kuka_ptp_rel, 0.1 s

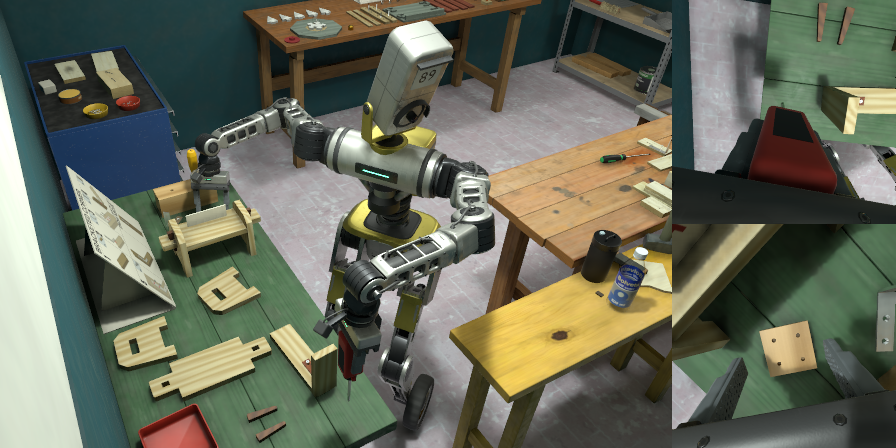R joints 105 141 -108 117 86 -78 -48, 142 -531 881, 22 10 -97, 40 -92 0, 78. L joints 107 19 -106 52 110 -88 -10, 597 162 1055, 6 -6 -100, -65 -76 1, 42. Torso joints 409. Base. Camera 1275 452 1988, -70 -34 -63, -45 90 1

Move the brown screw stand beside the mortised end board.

R: PTP_REL {A1 -1.98, A2 -1.47, A3 -2.65, A4 -1.15, A5 0.07, A6 4.37, A7 -0.01}
L: PTP_REL {A1 -0.11, A2 0.00, A3 -0.04, A4 0.06, A5 -0.04, A6 0.13, A7 0.04}
L: GRIP(31.8)
SET_torso({t1 1.2})
